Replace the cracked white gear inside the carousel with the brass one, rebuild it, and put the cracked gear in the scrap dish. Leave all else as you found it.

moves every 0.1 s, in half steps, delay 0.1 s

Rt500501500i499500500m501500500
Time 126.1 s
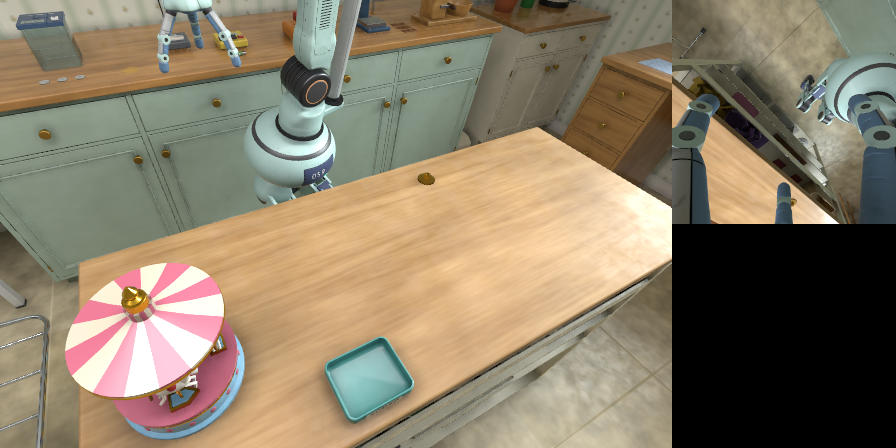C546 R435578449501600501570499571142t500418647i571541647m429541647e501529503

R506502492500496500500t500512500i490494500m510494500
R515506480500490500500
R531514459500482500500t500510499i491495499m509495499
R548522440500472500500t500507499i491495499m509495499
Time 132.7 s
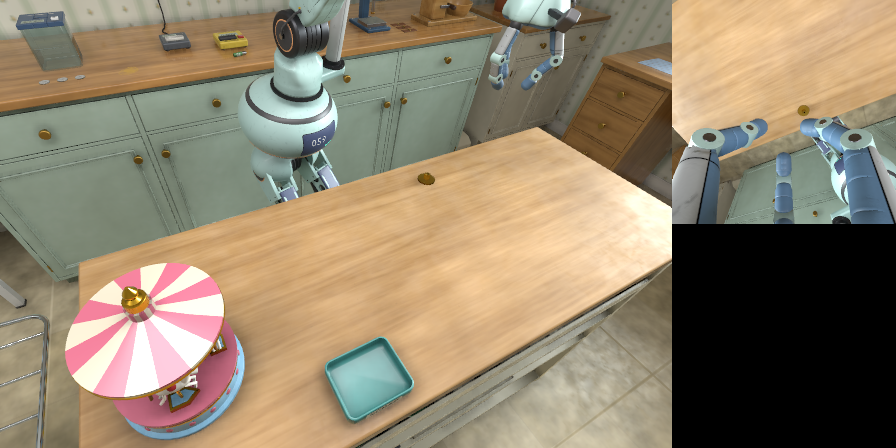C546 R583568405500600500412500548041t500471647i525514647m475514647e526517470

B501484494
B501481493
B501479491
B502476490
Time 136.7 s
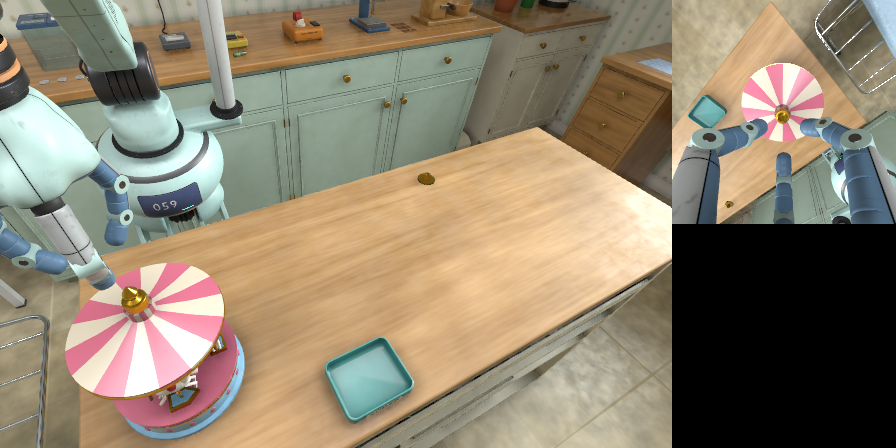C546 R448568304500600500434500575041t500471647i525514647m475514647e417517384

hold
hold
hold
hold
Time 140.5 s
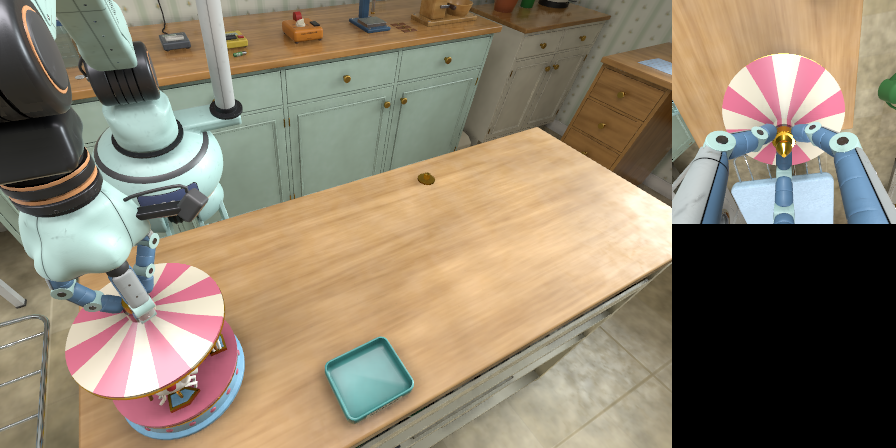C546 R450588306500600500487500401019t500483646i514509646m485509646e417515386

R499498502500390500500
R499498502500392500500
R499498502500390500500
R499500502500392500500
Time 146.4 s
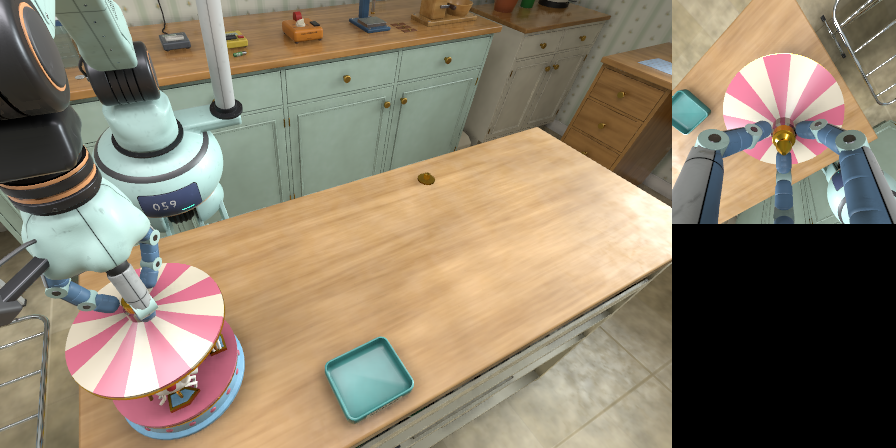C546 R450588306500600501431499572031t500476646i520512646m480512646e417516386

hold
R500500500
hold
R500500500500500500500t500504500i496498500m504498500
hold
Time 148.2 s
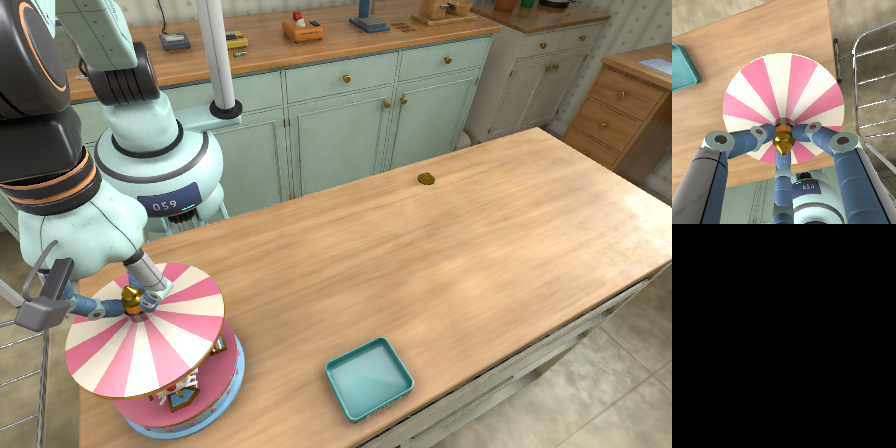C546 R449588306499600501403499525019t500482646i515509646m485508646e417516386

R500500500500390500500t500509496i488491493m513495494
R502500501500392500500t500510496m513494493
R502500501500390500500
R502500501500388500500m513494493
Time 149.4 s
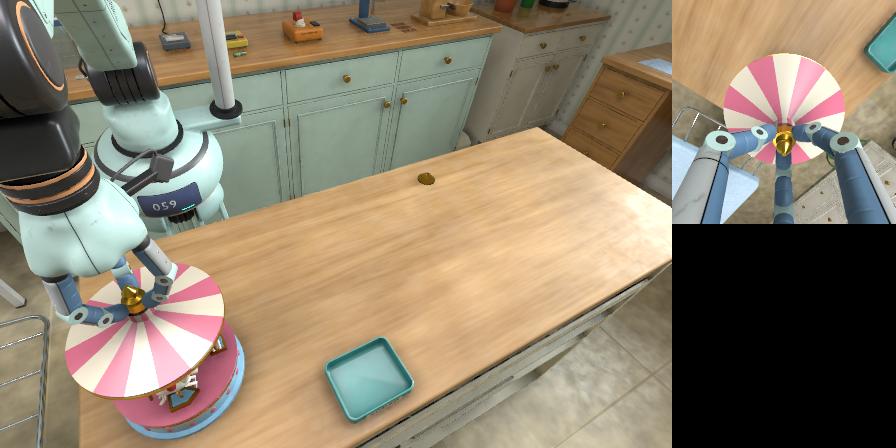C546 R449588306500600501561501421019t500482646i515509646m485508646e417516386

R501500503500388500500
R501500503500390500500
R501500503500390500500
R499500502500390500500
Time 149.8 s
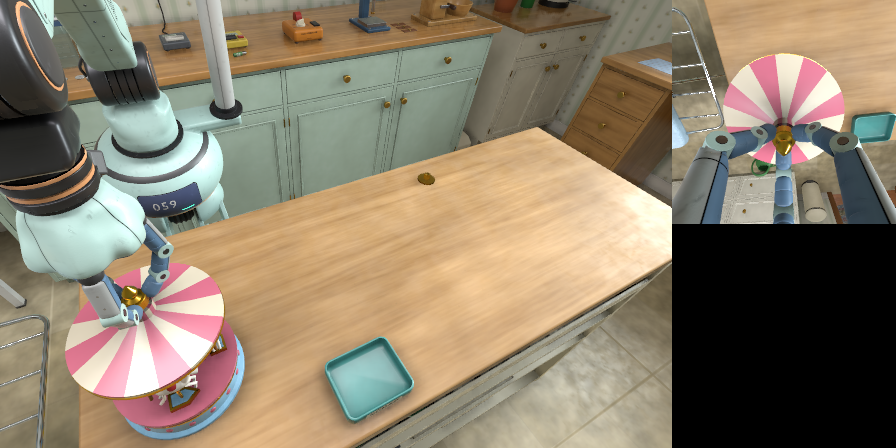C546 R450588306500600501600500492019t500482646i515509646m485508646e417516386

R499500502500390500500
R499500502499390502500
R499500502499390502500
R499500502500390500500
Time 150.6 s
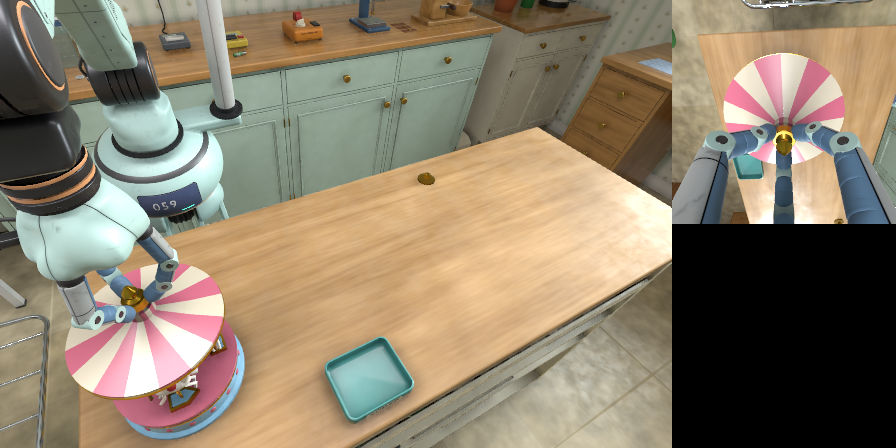C546 R450588306500600501504499600019t500482646i515509646m485508645e417516386

R500500500500478500500
R500500500500492500500
hold
hold
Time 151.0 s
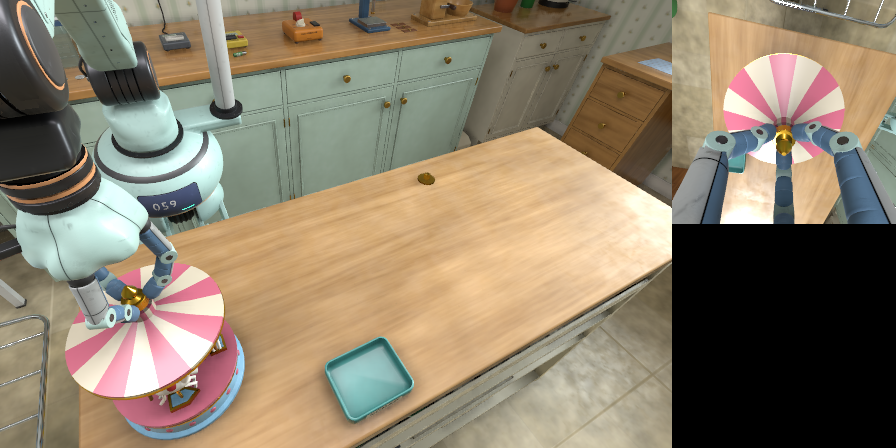C546 R450588306500600501489499599020t500481646i516509646m485508646e417516386

Rt500505498i494495497m507498497
Rt500499500i499500500m500499500
Rt500498500i502501500m498501500
Rt500496500i503502500m497502500
R500500500
Ri502501500
Rt500499500i502501500m498502500
Rt500499500i502501500m498502500
R500500500500514500500
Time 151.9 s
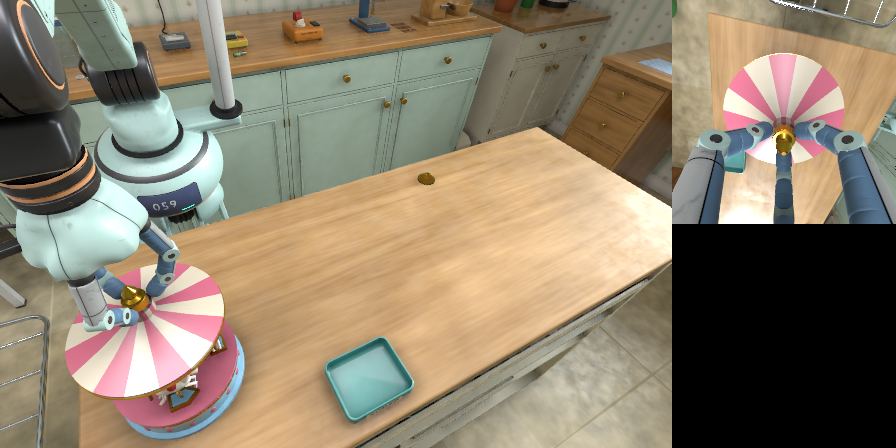C546 R450588306500600501489499599027t500477646i519511646m482510646e417516386

R500500500500536500500m498501501
R500500500500564500500
R500500500500590500500
R500500500500604500500t500499500
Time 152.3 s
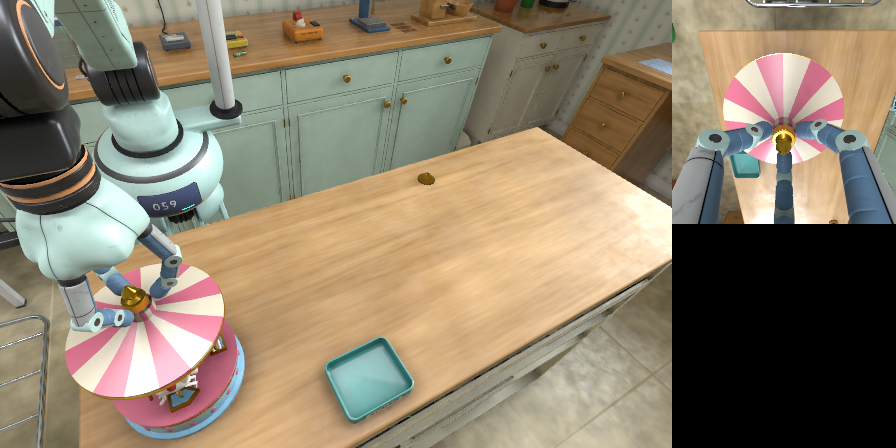C546 R450588306500600501516499599031t500477646i520512646m480512646e417516386

R500500500500608500500
R500500500500610500500
R500500500500612500500
R500500500500612500500
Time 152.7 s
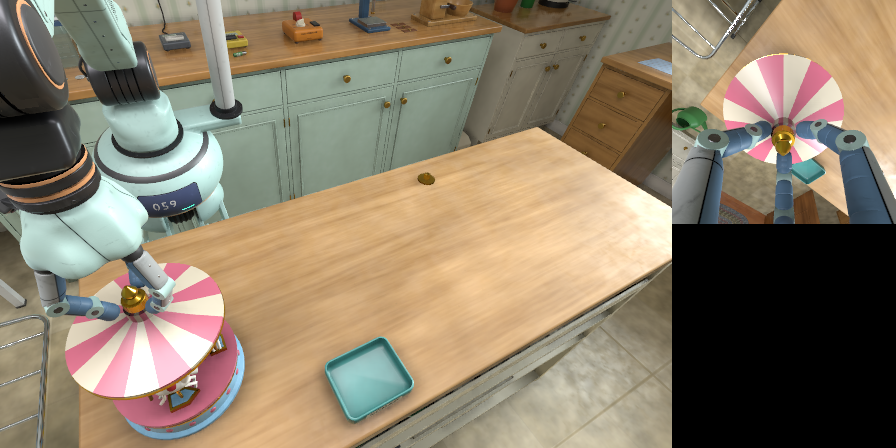C546 R450588306500600501582500558032t500476646i520512646m479512647e417515386

R500500500500608500500
R500500500500610500500
R500500500500610500500
R500500500500610500500
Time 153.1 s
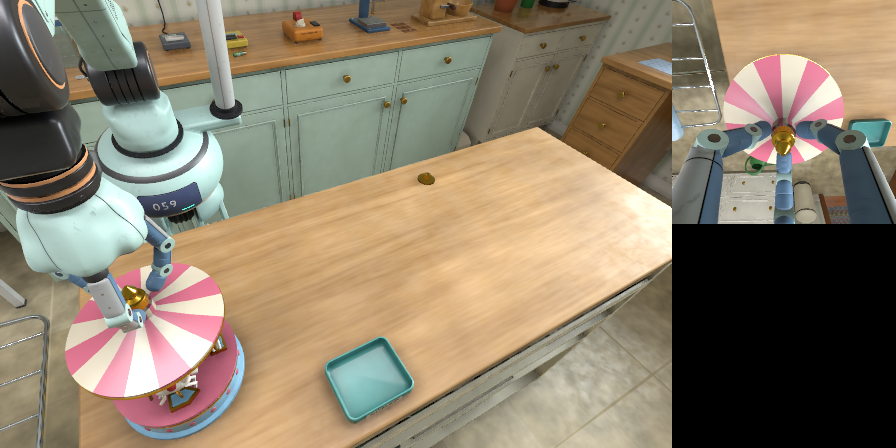C546 R450588306500600500598500478032t500476646i520512646m479512647e417515386

R500500500500610500500
R500500500500610500500
R500500500500610500500
R500500500498610499500
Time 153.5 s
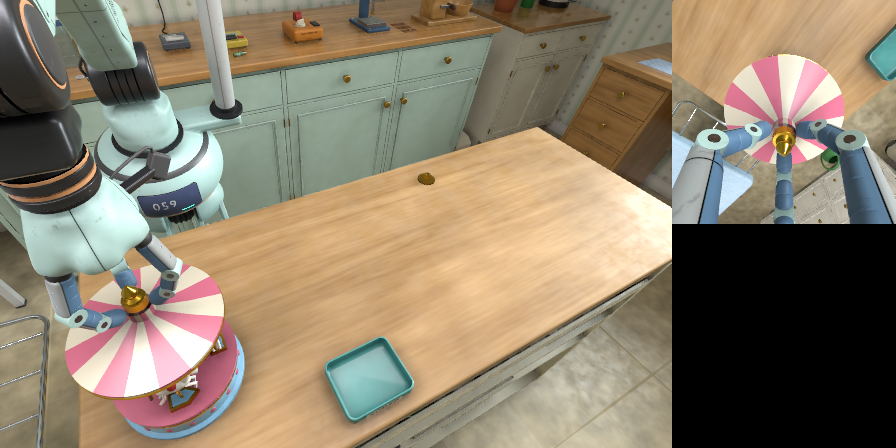C546 R450588306499600501550501413032t500476646i520512646m479512647e417516386

R500500500498610499500
R500500500501610498500
R500500500501610498500
R498500499500610500500
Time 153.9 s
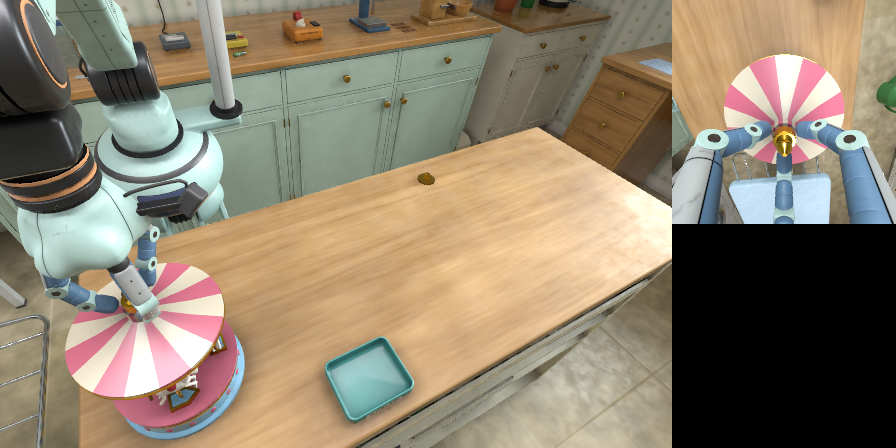C546 R450588306500600501470501405032t500476646i520512646m479512647e417516386

R500500500500610500500
R500500500500610500500
R500500500500610500500
R500500500500612500500
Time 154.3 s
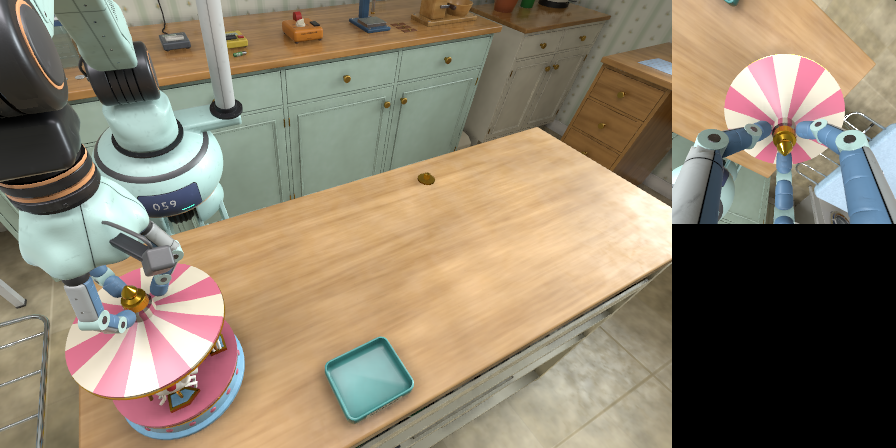C546 R450588306500600501410500457032t500476646i520512646m479512647e417516386

R500500500500610500500
R500500500500610500500
R500500500500610500500
R500500500499592502500
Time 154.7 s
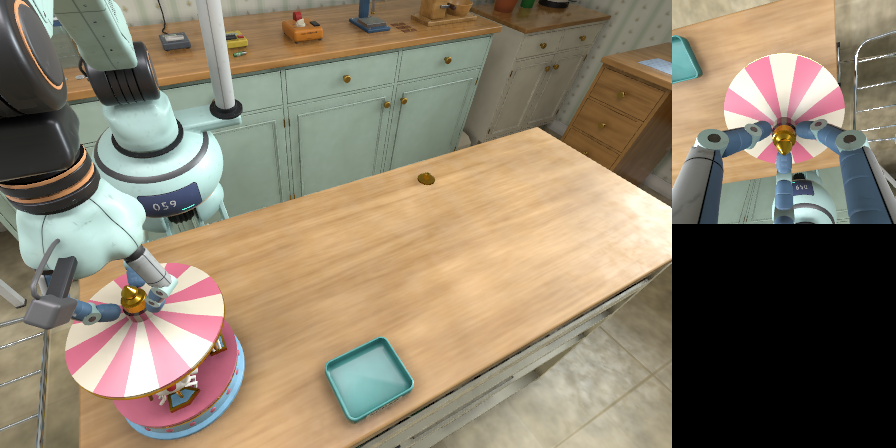C546 R450588306500600501408500538032t500476646i520512646m479512647e417516386

R500500500499562502500
R500500500500534500500
R500500500500512500500
hold
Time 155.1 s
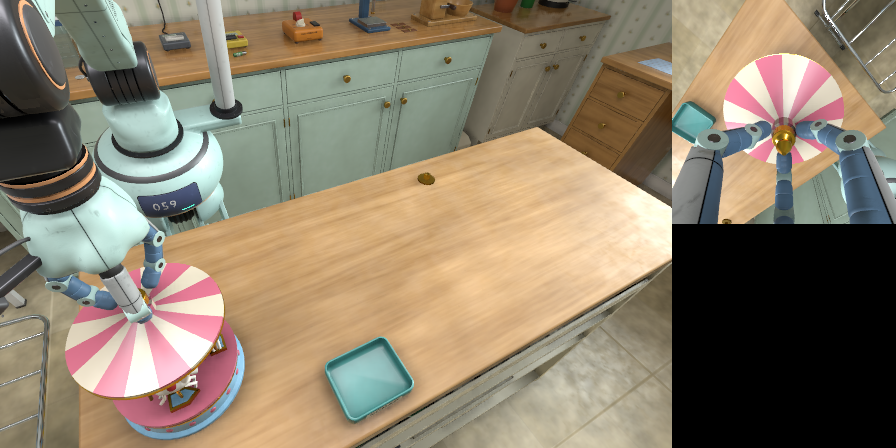C546 R450588306500600501437499578032t500476646i520512646m479512647e417516386

R502500501500500500500
hold
R500500500t500509500i497498500m504497500
hold
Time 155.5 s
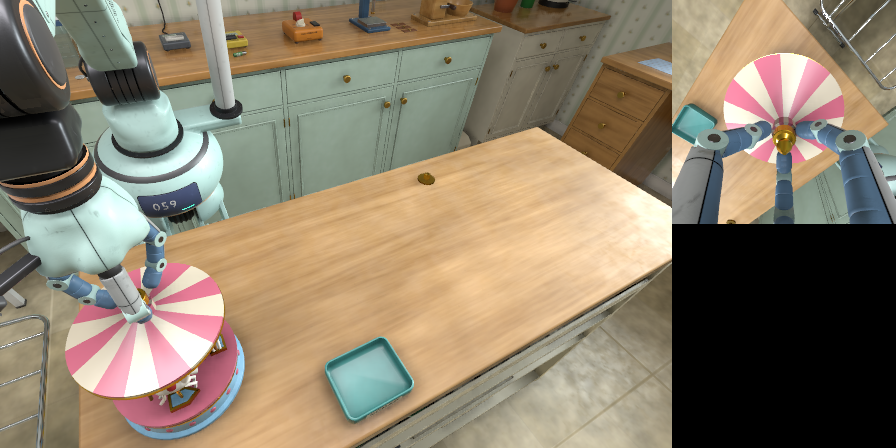C546 R450588306499600501439499579031t500476646i520512646m479512647e417516386

Rt500504500i497498500m504497500
Rt500499500i496498500m505497500
hold
Rt500504499i498499499m503499499
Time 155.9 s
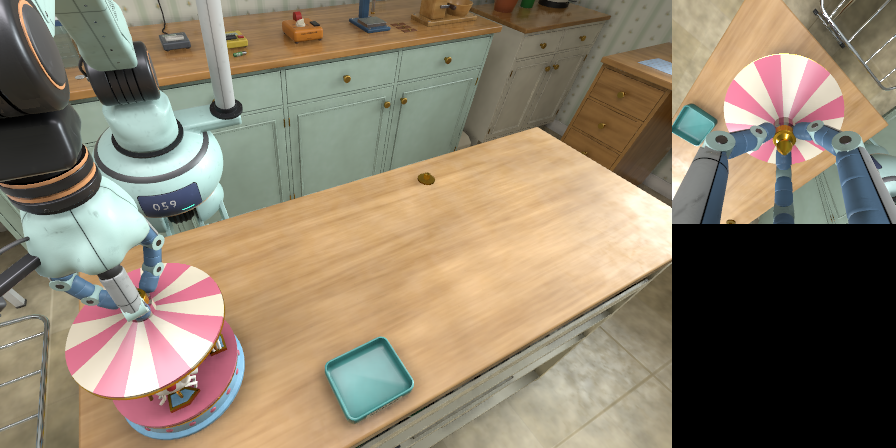C546 R450588306500600501438499579022t500480647i517510647m484509647e417516386

Rt500508497i495497497m506497496
Rt500510496i492496496m508496495
R500500500500488500500i491494495m509495495
R500498500500464500500
R499498502500436500500
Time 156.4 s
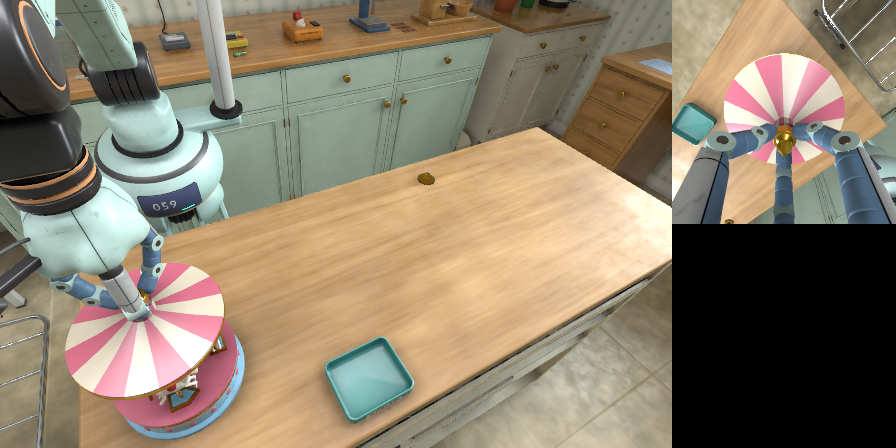C546 R450588306500600501436499577020t500482646i516510646m485508646e417516386

R499500502500410500500
R500498500500396500500t500509496i491494495m510494495
R500498500500390500500t500510496i490493495m511493494
R500500500500390500500t500511495i488492494m513493493
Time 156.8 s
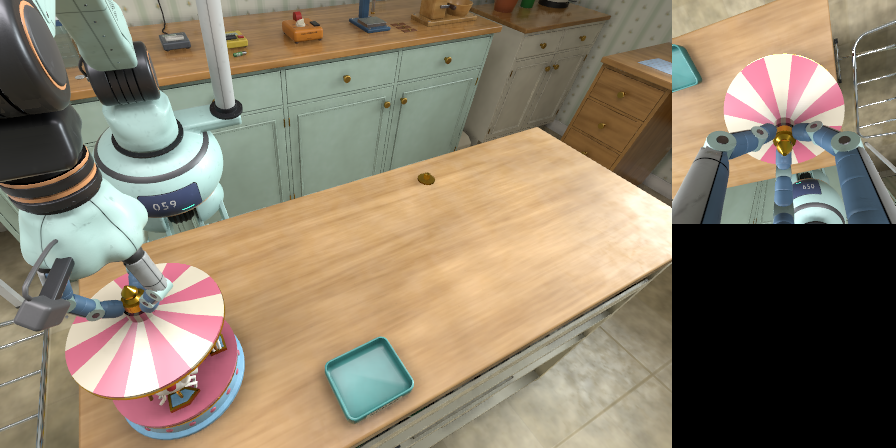C546 R450588306499600501403499525019t500482646i516509646m485508646e417516386

R500498500500390500500i488492493m514492492
R500498500500388500500
R500500500500390500500
R500500500500390500500
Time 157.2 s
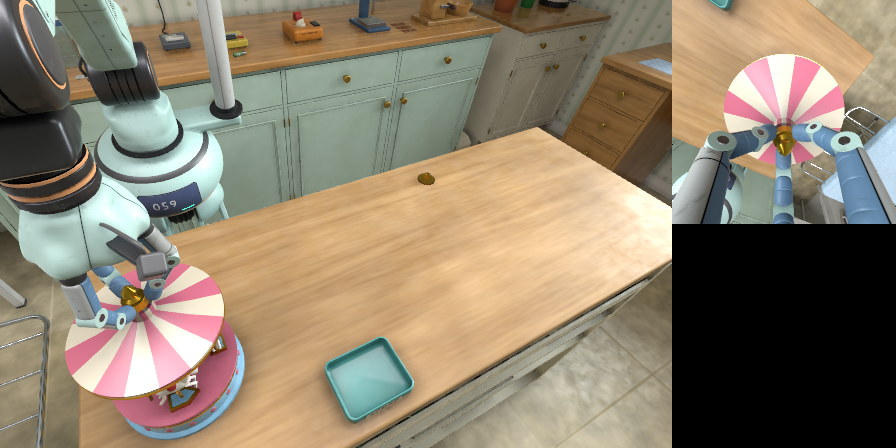C546 R450588306500600500416500445019t500483646i515510645m485508646e417515386

R500498500500390500500
R500498500500392500500
R500500500500390500500
R500500500500390500500
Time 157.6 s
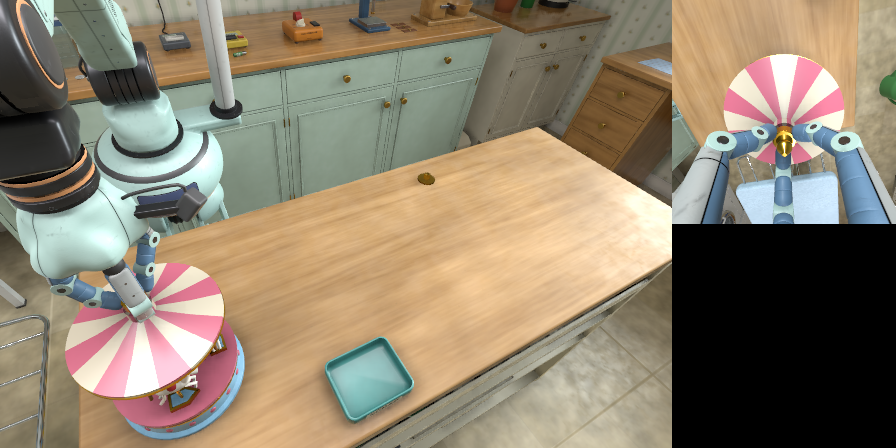C546 R449588306500600500483500401019t500483646i515509645m485508646e417515386

R500500500499390502500
R502500501499390502500
R502498501502392501500
R500500500502390501500t500512495i489491494m514493492
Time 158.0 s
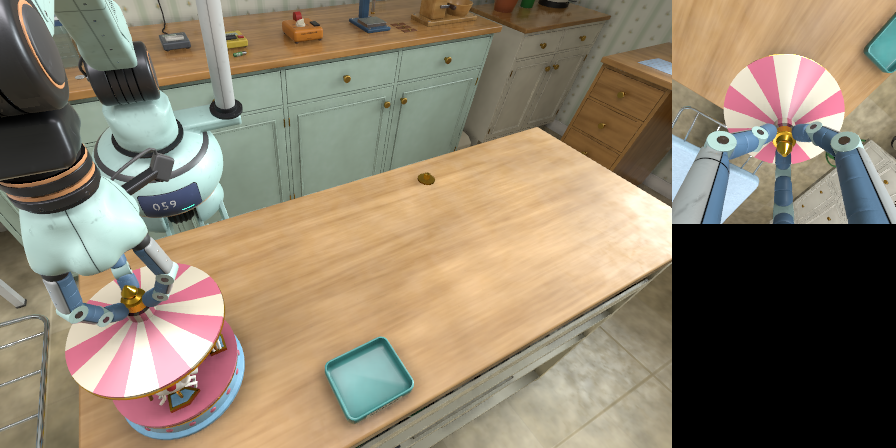C546 R449588306500600500562500421019t500483646i515509645m485508646e417515386

R500500500500388500500
R502498501500390500500
R502500501500390500500
R502500501500390500500
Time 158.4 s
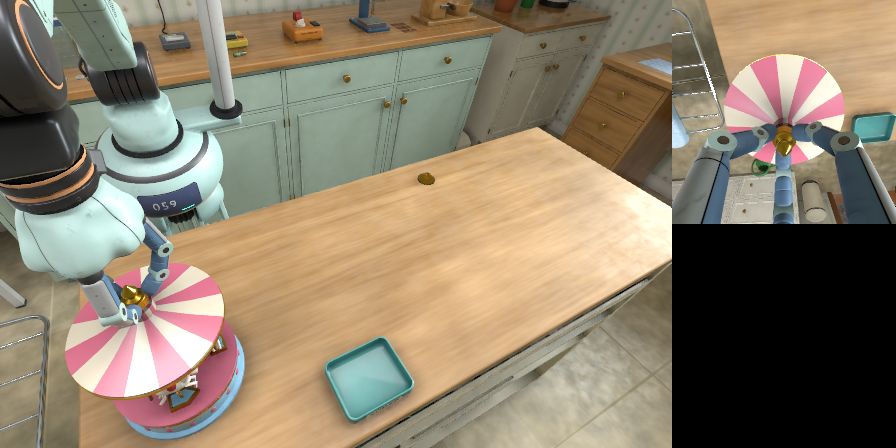C546 R449588306500600501600500492019t500483646i515509645m485508646e417516386

R502500501500388500500
R502500501500388500500
R502500501500390500500
R501500503500390500500
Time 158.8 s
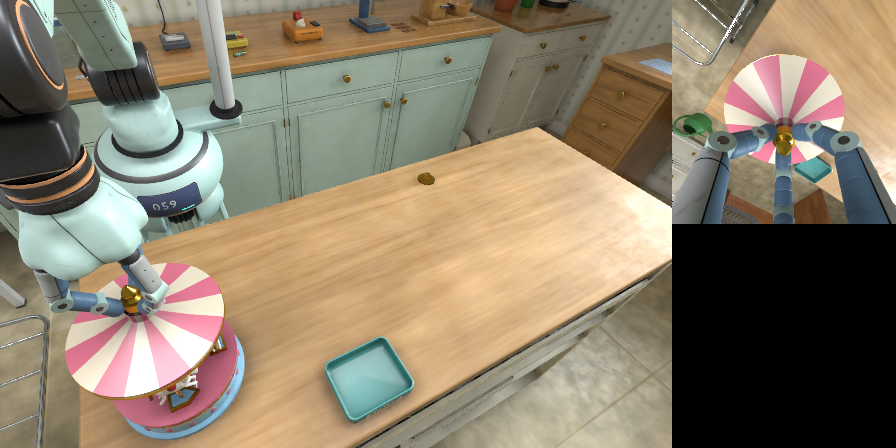C546 R449588306500600501573500568019t500483646i515509645m485508646e417516386

R499500502500390500500
R499500502500408500500
R499498502500436500500
R500498500500466500500
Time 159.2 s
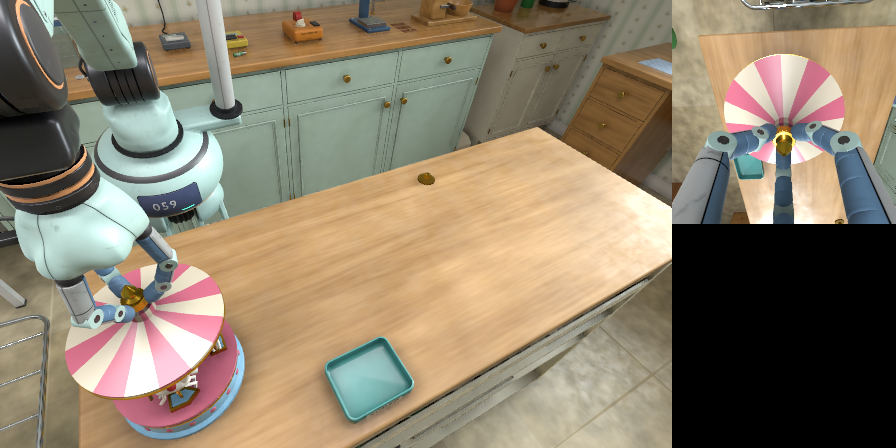C546 R450587306500600500505500600019t500483646i516508645m485508646e417515386

R500500500500488500500
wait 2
Rt500506497i494496497m507496497
Rt500499500i499500500m501500500
Rt500498500i502501500m498501500
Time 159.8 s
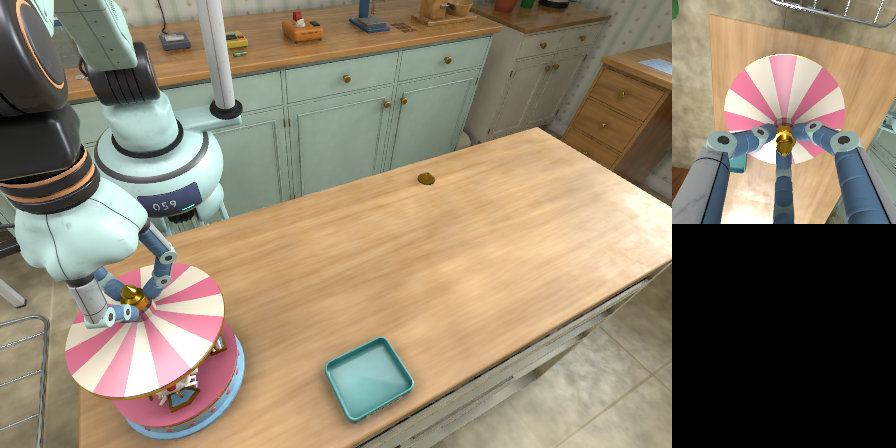C546 R450587306500600500490500599020t500482647i516509646m485508646e417515386

Rt500496500i504502500m497502500
R500500500m497502500
Rt500497500
Rt500498500m498501500
Rt500498500m498501500
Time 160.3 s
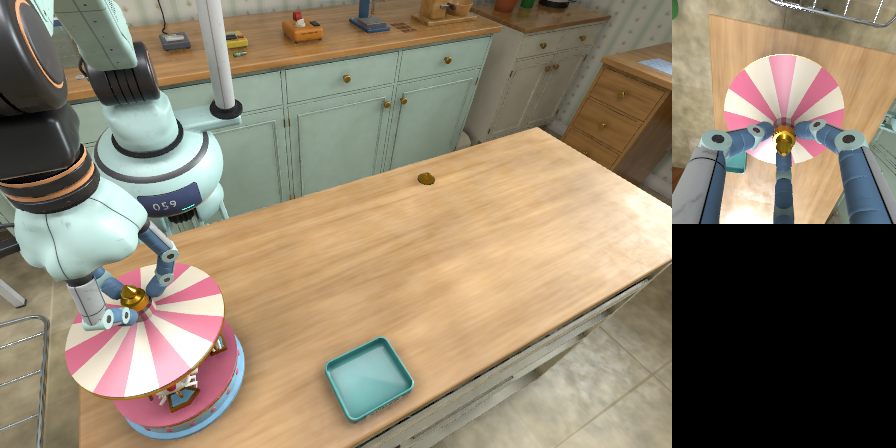C546 R450587306500600500490500599028t500478647i520511646m481510646e417515386

R500500500500512500500i501501501
R500500500500536500500m499501500
R500500500500564500500
R500500500500588500500
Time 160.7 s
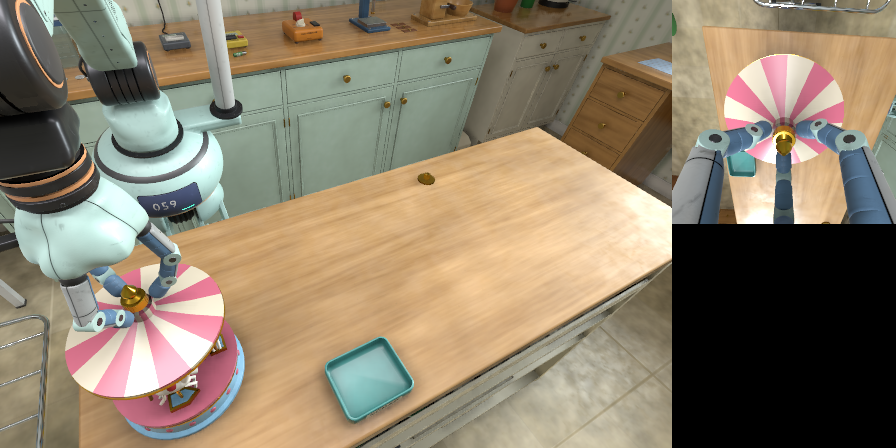C546 R450587306500600500508500600031t500476647i521512647m480511646e417515386

R500500500500604500500
R500500500500610500500
R500500500500610500500
R500500500500610500500
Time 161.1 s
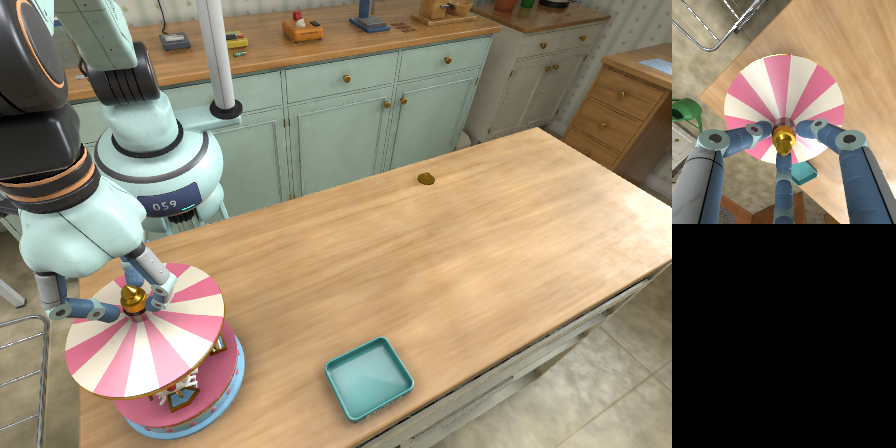C546 R449587306500600500576500565032t500476647i521512647m480512646e417515386

R500500500500610500500
R500500500501610498500
R502500501501610498500
R500500500500610500500
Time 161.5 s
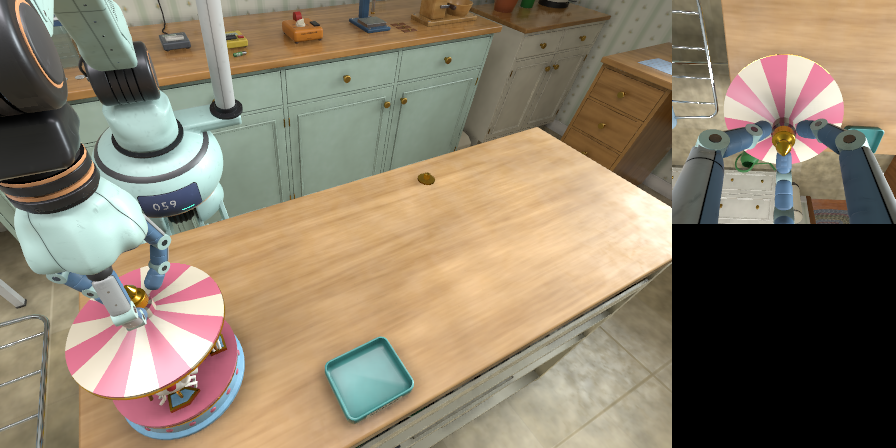C546 R450587306500600501599500488032t500476647i521512647m480512646e417516386

R500500500500610500500
R500500500500610500500
R500500500500608500500
R500500500500610500500
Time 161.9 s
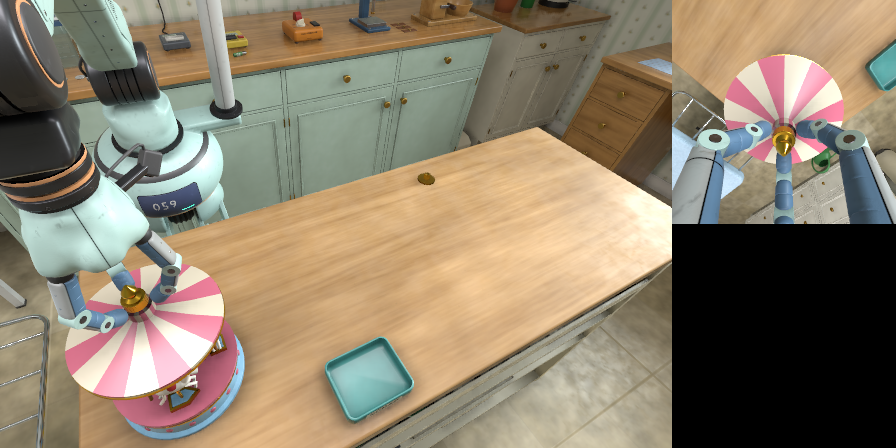C546 R450587306500600501559501419032t500476647i521512647m480512646e417515386

R500500500500612500500
R500500500500610500500
R500500500500610500500
R500500500500610500500
